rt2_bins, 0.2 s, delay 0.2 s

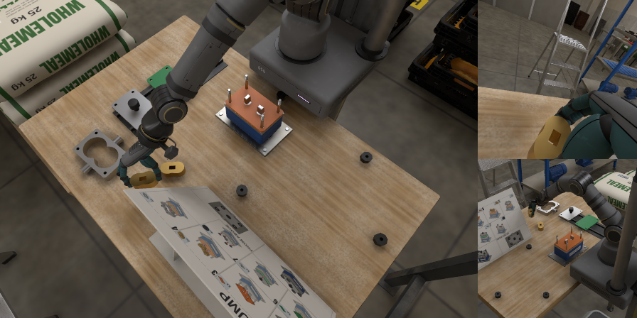R 638 -10 928, 20 28 -94, 81 -58 1, 55, tips 12 4 105, 18 72 105, 3 72 105. Base. Camera 668 361 1603, -30 -32 -90, -69 72 -2

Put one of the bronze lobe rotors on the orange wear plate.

0 113 129 133 129 128 99 127 128 128 128 128 128 128 128 128 128 128 128 128
